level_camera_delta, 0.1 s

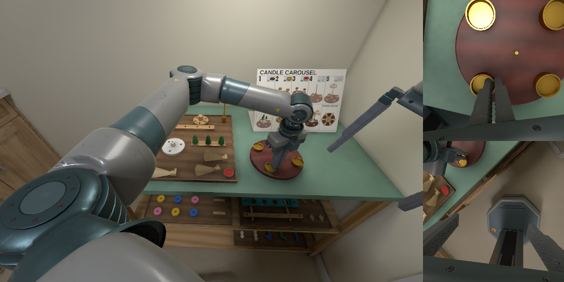R 292 260 194, -25 96 8, 60 22 -77, 128. L 251 528 428, 0 100 0, 93 0 37, 6. Base. Head 40 43. Camera 569, 0 68 73, 100 0 0

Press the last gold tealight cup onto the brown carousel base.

R500499501 L500497500500500500494 B500500500
